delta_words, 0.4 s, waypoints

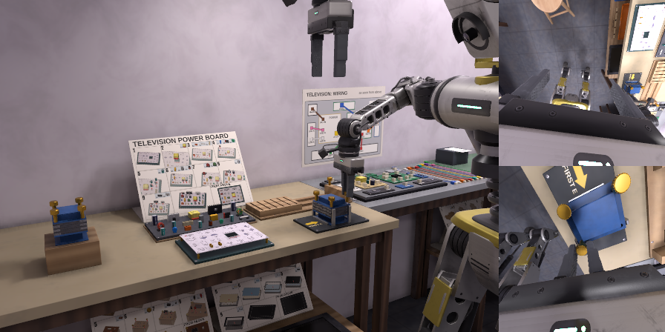R 310 382 1300, 0 100 0, -29 0 96, 19. L 152 -3 834, 0 100 0, -19 0 98, 110. Base. Camera 489, 0 22 98, 100 2 0

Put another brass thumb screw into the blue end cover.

R down 3 away 1 close 8 L right 0
